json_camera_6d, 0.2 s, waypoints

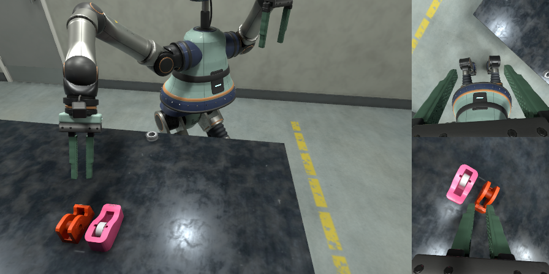R -286 84 553, -7 99 15, -94 -2 -34, 18. L 206 -301 751, -2 80 60, -78 37 -51, 80. Camera 554, 2 -80 -61
{"right": {"position": [-0.286, 0.084, 0.553], "rotation": [0.328, 0.169, -0.929, -0.942, -0.016, -0.335], "gripper": 0.018}, "left": {"position": [0.206, -0.301, 0.751], "rotation": [0.624, 0.481, -0.616, -0.781, 0.365, -0.506], "gripper": 0.080}}

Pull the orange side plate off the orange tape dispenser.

{"right": {"position": [-0.298, 0.114, 0.542], "rotation": [0.042, 0.104, -0.994, -0.995, -0.082, -0.051], "gripper": 0.018}, "left": {"position": [0.206, -0.301, 0.751], "rotation": [0.624, 0.482, -0.616, -0.782, 0.366, -0.506], "gripper": 0.080}}
